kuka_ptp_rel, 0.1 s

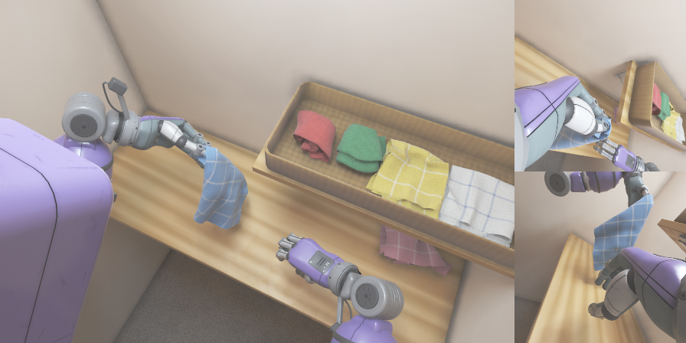R joints 22 27 -2 103 81 -80 -62, 406 -140 924, 10 36 -93, 25 89 37, 33, tips 15 23 124, 21 71 125, 4 71 125, -13 71 122. L joints 44 14 1 114 61 -99 87, 476 71 1136, -8 -97 -24, -76 -10 64, 0, tips 16 -40 125, 21 -51 126, 4 -48 125, -13 -47 122. Torso joints 505. Base. Camera 183 -213 1748, 42 26 -87, 44 -90 -5

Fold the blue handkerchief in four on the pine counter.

R: GRIP(33.0)
